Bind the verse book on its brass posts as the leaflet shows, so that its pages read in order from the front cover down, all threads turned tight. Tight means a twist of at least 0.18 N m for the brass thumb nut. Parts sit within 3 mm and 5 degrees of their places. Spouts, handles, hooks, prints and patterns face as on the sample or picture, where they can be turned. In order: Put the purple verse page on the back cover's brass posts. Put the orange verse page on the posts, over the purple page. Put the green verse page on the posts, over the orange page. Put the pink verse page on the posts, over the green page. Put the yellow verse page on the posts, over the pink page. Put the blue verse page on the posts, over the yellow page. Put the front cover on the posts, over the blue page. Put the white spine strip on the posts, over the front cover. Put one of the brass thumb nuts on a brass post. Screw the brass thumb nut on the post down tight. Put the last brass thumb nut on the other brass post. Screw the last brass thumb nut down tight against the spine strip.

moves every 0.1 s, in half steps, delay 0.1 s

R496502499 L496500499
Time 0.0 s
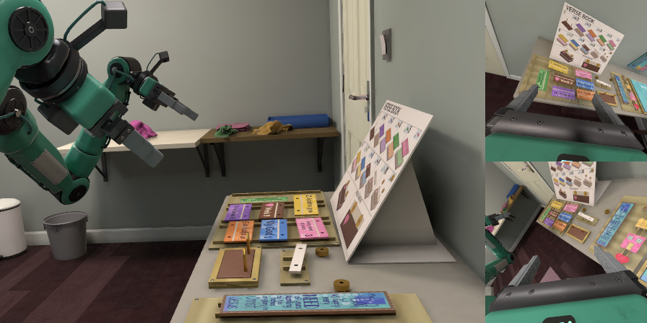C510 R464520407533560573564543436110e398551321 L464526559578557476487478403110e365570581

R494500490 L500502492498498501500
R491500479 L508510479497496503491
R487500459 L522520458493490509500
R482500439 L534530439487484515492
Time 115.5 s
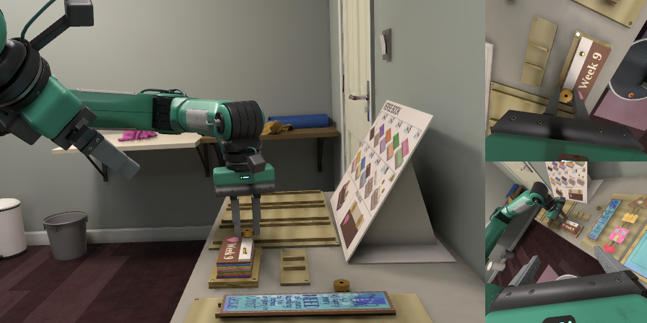C510 R460520392533560572564542435110e389552312 L497578468500600500401500512025e448520551

L498504501501622498500
L498504501500622500500
L498504501502622501500
L498504499502622501500
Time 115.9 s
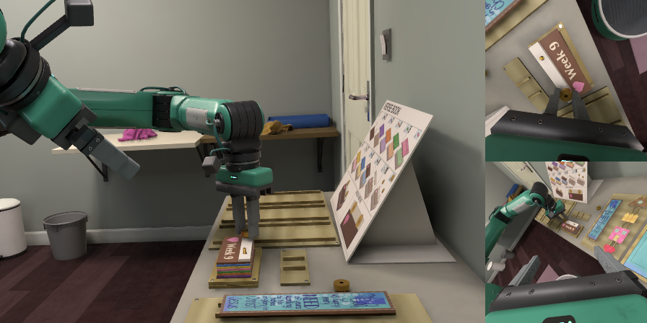C510 R460520392533560572564542435110e389552312 L497578468500600500448500585025e448519551

L498504499500622500500
L498504499500620500500
L498504501502622499500e513500475
L498504499502622499500
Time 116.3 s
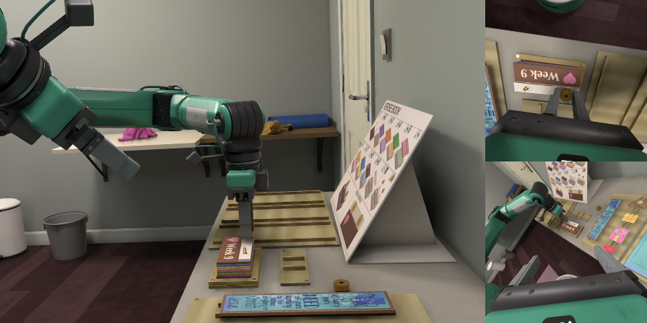C510 R460520392533560572564542436110e389552312 L497578468500600500534500594025e448518551

L498504499502612501510
L498502499502572501509
hold
L498498501501504498500
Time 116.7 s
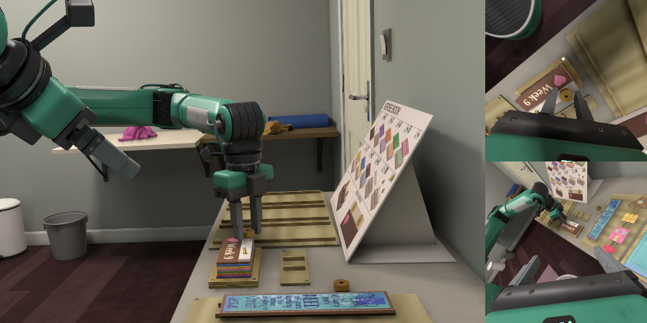C510 R460520392533560572564542435110e389552312 L498578468500600500578500563034e448517551

L496498501
hold
hold
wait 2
L498500499500450500500
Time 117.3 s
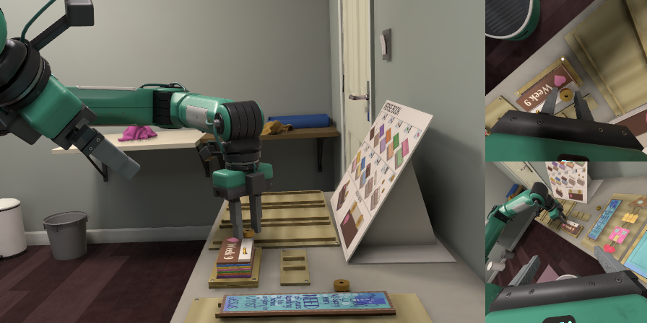C510 R460520392533560572564542435110e389552312 L497578468500600500578500563034e448517551

L498500499498400499500
L498502499498382499500e510512478
L498500501498380499500
L498500501500378500500
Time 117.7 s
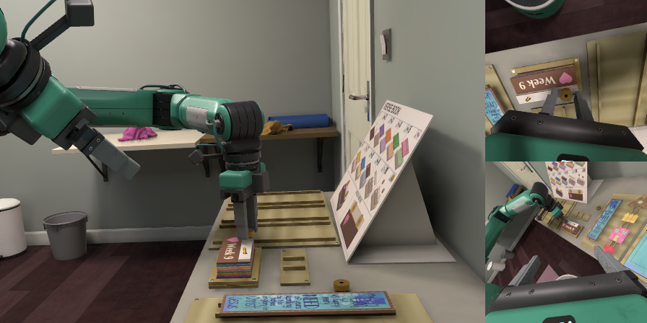C510 R460520392533560572564542435110e389552312 L497578468500600500520500598034e448518551

L496500499500378500500
L496500499498378499500
L496500499498378499500
L498502501498378499500e511512476
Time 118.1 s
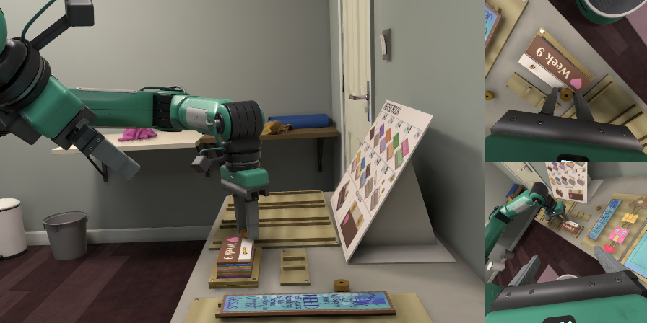C510 R460520392533560572564542435110e389552312 L497578468500600500445500583034e448519551

L498502501500380500500
L498500501500380500500
L498500499498380499500
L498500499498378499500
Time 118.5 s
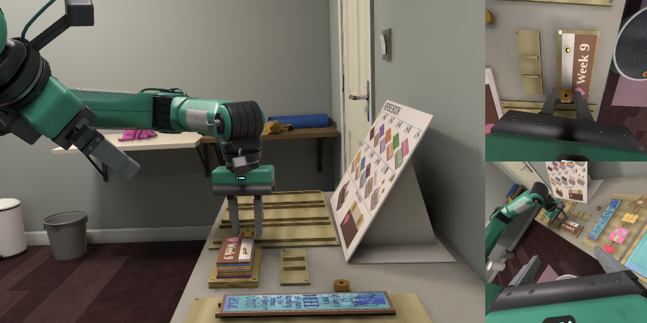C510 R460520392533560572564542436110e389552312 L497578468500600500400500509034e448521551

L496500499500378500500
L496500499500378500500e511510476
L498500499500380500500
L498500501500380500500
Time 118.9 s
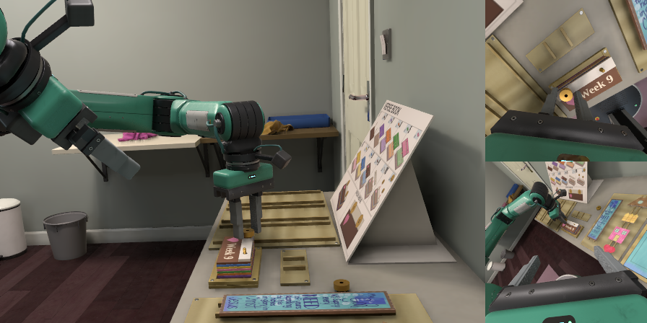C510 R460520392533560572564542435110e389552312 L497578468500600500440500420034e447522550

L496502499498378499500
L496502499499378498500
L498500501500378500500
L498500499500380500500
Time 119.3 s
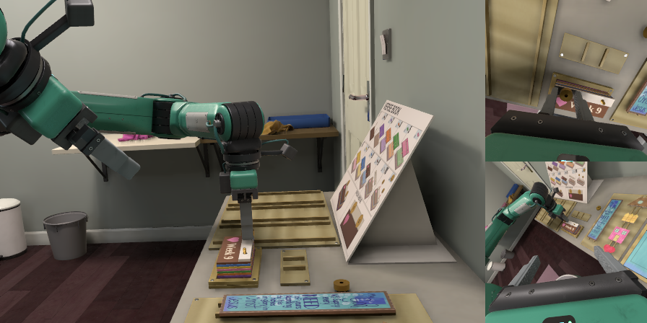C510 R460520392533560572564542435110e389552312 L497578468500600500514500401034e447524551

L498502499500380500500e511512474
L496500499500378500500
L498498501500378500500
L496500501498378499500
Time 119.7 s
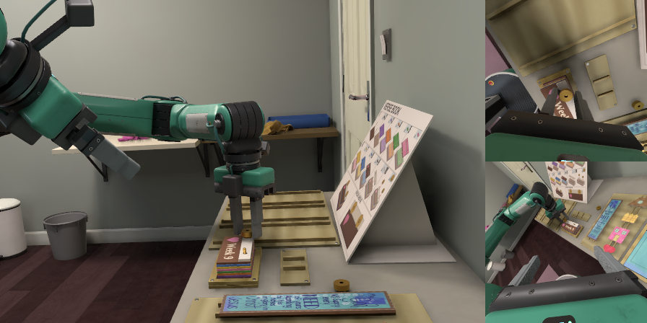C510 R460520392533560572564542435110e389552312 L497578468500600500591500459034e447526550

L498502501498388499485
L498502499500430500500
L498502499500474500500
L498502499500496500500
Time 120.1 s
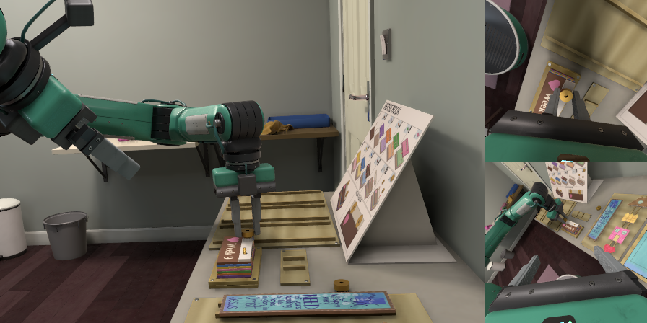C510 R460520392533560572564542435110e389552312 L497578468500600500598500521025e447528550

L498502501500508500500
L498504499500550500500
L498504499502596501500
L498504499502618501500
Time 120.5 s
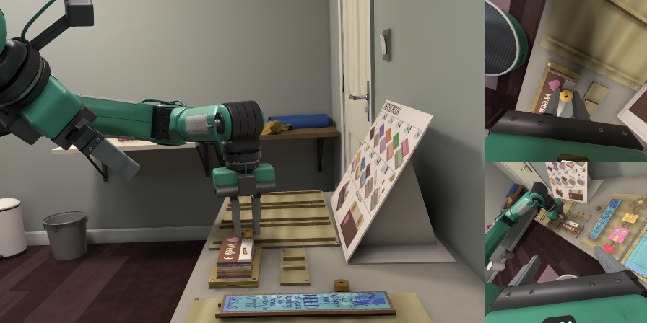C510 R460520392533560572564542435110e389552312 L497578468500600500600500509025e447528550

L496504501500622500500e515490477
L496504501500622500500
L496504501502624501500
L496504501502624501500
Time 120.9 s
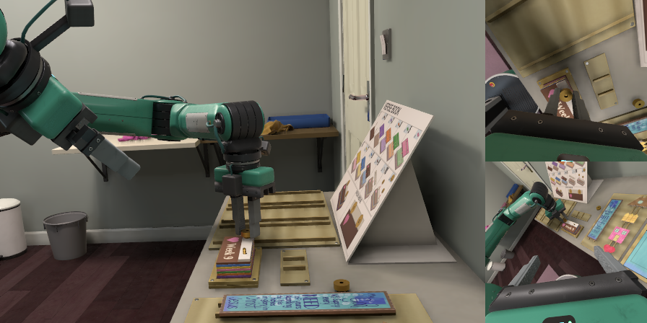C510 R460520392533560572564542435110e389552312 L498578468500600500562500422025e447525550

L496504501502622501500
L496504501502624501500
L498504501502624501500
L498504501502624501500
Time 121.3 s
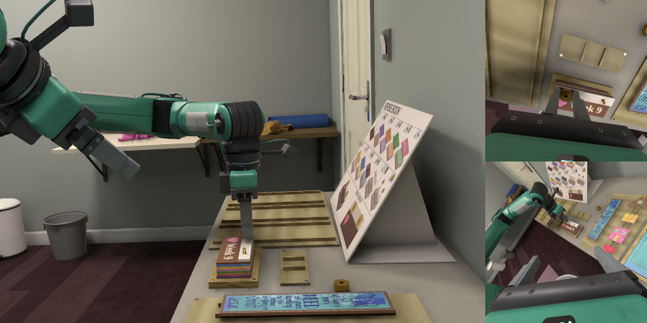C510 R460520392533560572564542435110e389552312 L497578468500600500477500403025e447523551

L498504501502622499500
L498504501502622499500
L498504501502624501500e513494477
L498504501502624501500
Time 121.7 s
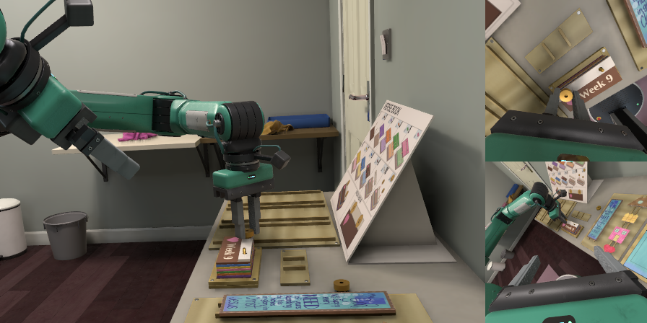C510 R460520392533560572564542436110e389552312 L497578468500600500410500457025e448521551

L498504501501624498500
L498504501501622498500
L499504502502622501500
L499504502502622501500
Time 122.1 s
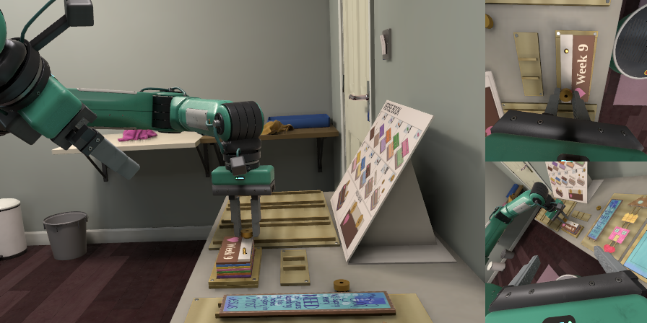C510 R460520392533560572564542436110e389552312 L497578468500600500410500544025e448520551

L498504501501622498500
L498504501501622498500
L498504501502622501500
L498504501502622501500
